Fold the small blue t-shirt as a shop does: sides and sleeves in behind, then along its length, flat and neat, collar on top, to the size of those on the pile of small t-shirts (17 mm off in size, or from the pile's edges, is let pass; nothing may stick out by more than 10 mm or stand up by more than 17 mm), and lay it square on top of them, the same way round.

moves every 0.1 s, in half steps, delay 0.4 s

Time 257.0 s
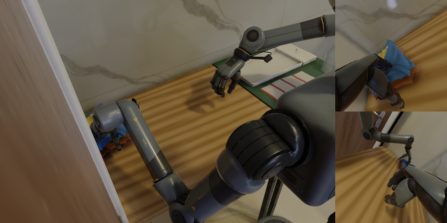C542 R540665452487599493413485452022t517527624i525566625m506566625r486567621e650607456 L427678412500600500561501421096t517510623i529398625m506396625r482396621e494672336

L508486500
L514486501
L522488501
L526490500
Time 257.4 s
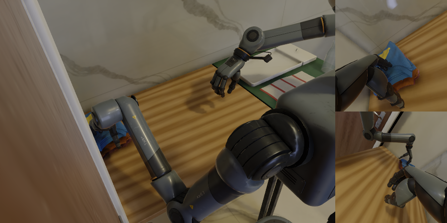C542 R540665452487599493413485452022t517527624i525566625m506566625r486567621e650607456 L427675412500600500561500421096t517510623i529397625m506398625r482397621e493672337

L526494500
L526496500
L526502500
L528506500
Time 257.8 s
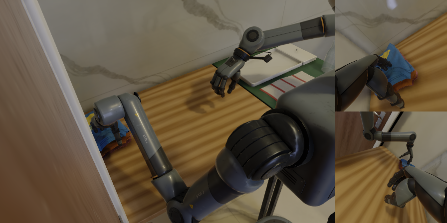C542 R540665452487599493413485452022t517527624i525566625m506566625r486567621e650607456 L430672412500600500561500421096t517510623i529396624m506397625r482397621e493672337

L528508500
L524510499
L518510501
L510512501
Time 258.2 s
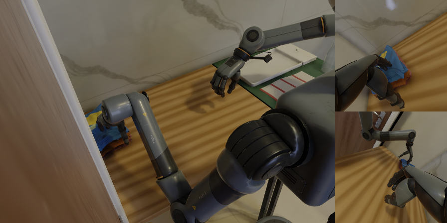C542 R540665452487599493413485452022t517527624i525566625m506566625r486567621e650607456 L436671412500600500561500421096t517510623i529396624m506397625r482397621e496673336

L504512500
L500512500
L500514502
L500514502
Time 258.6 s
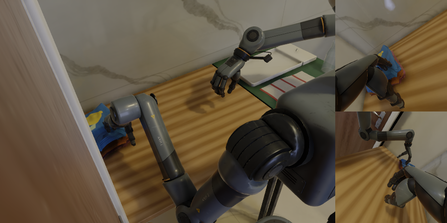C542 R540665452487599493413485452022t517527624i525566625m506566625r486567621e650607456 L441673412500600500561500421096t517510623i529396624m506397625r482397621e499675334

L500510500
hold
Lm500499499
hold
